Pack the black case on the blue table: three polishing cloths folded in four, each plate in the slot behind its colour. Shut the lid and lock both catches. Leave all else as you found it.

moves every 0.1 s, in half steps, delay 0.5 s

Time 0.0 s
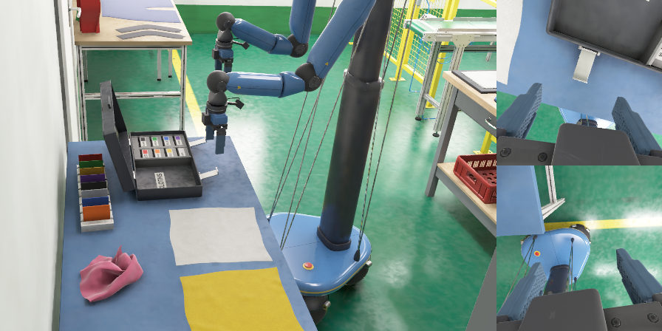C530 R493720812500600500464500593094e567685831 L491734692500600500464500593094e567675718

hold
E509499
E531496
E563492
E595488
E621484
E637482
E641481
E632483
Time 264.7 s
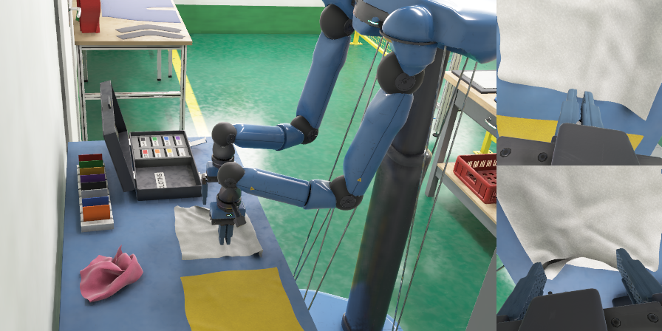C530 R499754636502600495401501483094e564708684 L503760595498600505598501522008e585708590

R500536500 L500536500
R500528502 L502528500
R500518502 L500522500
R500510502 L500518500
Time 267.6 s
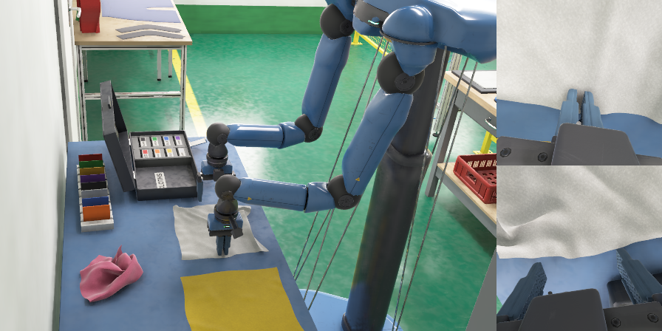C530 R495765658501600495402500478094e568710690 L503771595498600505598501522008e583708590

R494496488510500502500 L505478495492500498500
R494496490510500502494 L510480492486500497500
R495496493506502501500 L508482492488502497500
R497498493504502501494 L506486493490502498500
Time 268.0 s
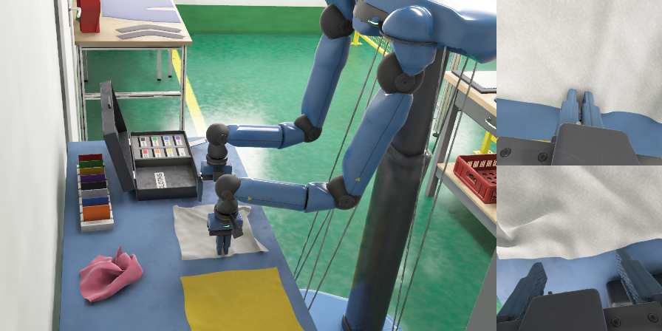C530 R494765658501600496402500478088e568709690 L503770595498600506598501522015e584708590

hold
R500498500502500500494
hold
R500500500500500500494
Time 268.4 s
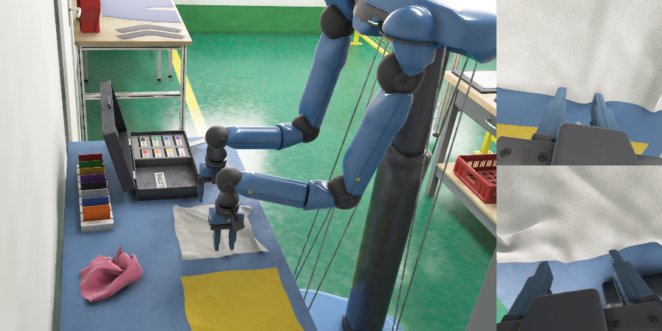C530 R493764656500600503402500479076e565709688 L504765594499600499598501522034e584708591

R502500500
R502500500500500500494
L502500500
R502500500500500500494 L504500501
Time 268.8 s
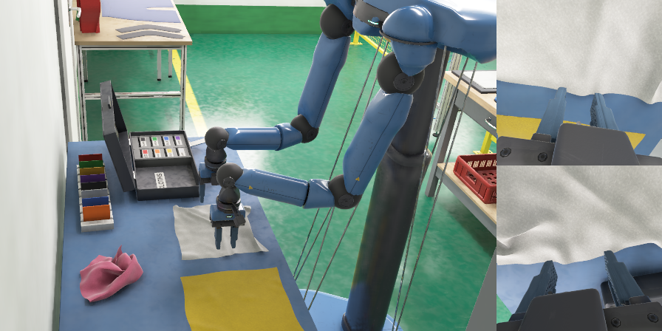C530 R493764655499600505402500480064e565709687 L504764594500600495598501521034e584708591

hold
R502498500500500500494
hold
R500500500500500500494
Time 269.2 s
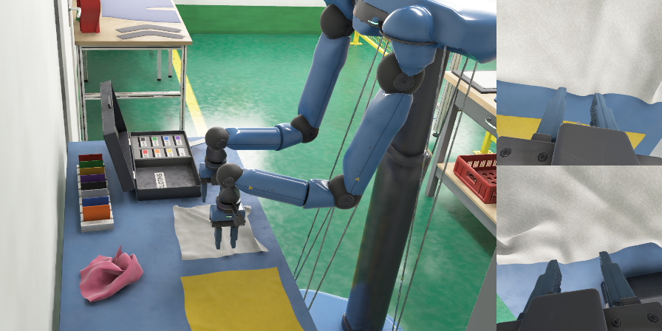C530 R493764655499600505402500480052e565709687 L504764594500600495598501521034e584708591

R498508500 L500506500
R496520501 L500520500
R498526502 L500528500
R500526500 L502528500
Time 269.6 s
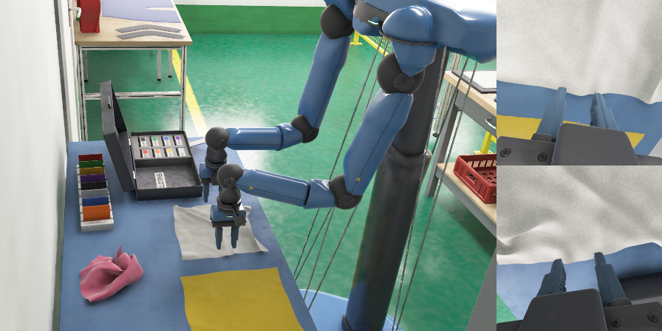C530 R493764655499600505402500480040e565709687 L505764594500600495598501521034e584708591

R500522500 L502522500
R500514500 L500514500
R500508500 L500508500
hold
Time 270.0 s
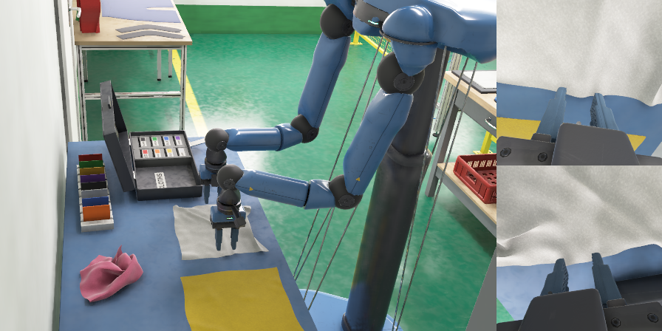C530 R493766655499600505402500480034e565709687 L505766594500600495598501521034e584708591

hold
hold
R500502500500500500497 L500502500500500500497
hold
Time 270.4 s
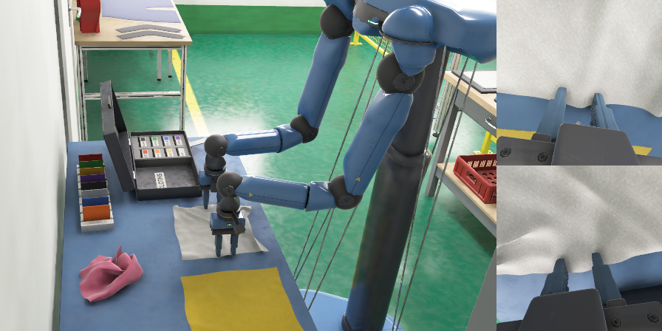C530 R493771655499600505402500480034e564709687 L505771594500600495598501521034e584708591

hold
R500502500500500500508 L500502498500500500497
R500502500500500500497
L500502500500500500497
hold
